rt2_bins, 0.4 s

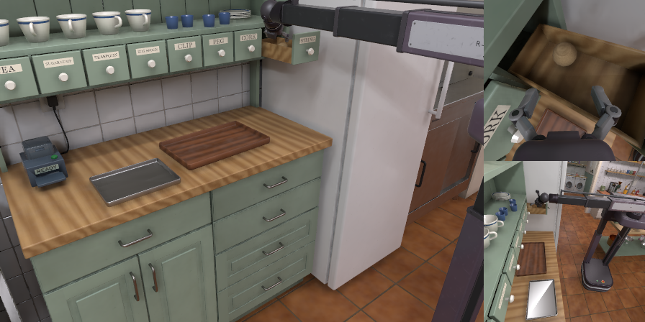R 127 -1011 406, -49 -62 -61, -68 71 -17, 70. Camera 870 401 672, -34 -82 -46, -92 38 -1

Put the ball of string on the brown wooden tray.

0 125 125 127 129 126 127 0
